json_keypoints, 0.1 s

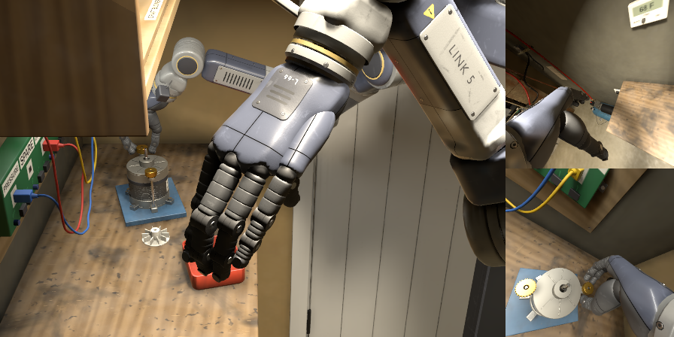R 432 -609 975, -1 0 -100, 79 -61 -1, 28, tips 14 25 124, 24 68 125, 7 69 126, -9 40 63, -21 40 57. L 626 278 1353, 4 -9 -100, -93 -36 -1, 96, tips 15 12 123, 21 -106 124, 4 -106 125, -13 -107 122, -28 -104 102. Base. Camera 850 722 1678, -40 -78 -48, -89 46 0
{"right": {"points": [433.0, -609.8, 1094.7, 412.6, -594.6, 974.9, 450.6, -624.2, 974.4], "thumb": [14.0, 25.2, 124.3], "index": [24.4, 68.0, 125.5], "middle": [6.8, 68.6, 125.7], "ring": [-9.3, 39.9, 63.4], "little": [-21.2, 39.8, 57.2]}, "left": {"points": [620.6, 288.6, 1472.5, 571.5, 257.4, 1352.6, 679.6, 299.3, 1353.5], "thumb": [15.1, 12.0, 123.1], "index": [21.1, -105.6, 124.2], "middle": [4.0, -106.2, 125.3], "ring": [-12.5, -106.9, 121.5], "little": [-28.1, -104.4, 102.2]}, "base": [0.0, 0.0, 0.000]}

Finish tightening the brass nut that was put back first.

{"right": {"points": [433.0, -610.5, 1094.5, 409.3, -603.3, 974.7, 454.9, -615.9, 974.3], "thumb": [15.0, 27.5, 124.3], "index": [23.8, 65.8, 125.5], "middle": [6.8, 66.1, 125.7], "ring": [-10.3, 39.9, 65.8], "little": [-21.2, 39.9, 58.4]}, "left": {"points": [621.7, 288.5, 1472.0, 572.5, 257.2, 1352.2, 680.6, 299.2, 1352.9]}, "base": [0.1, 0.0, 0.000]}
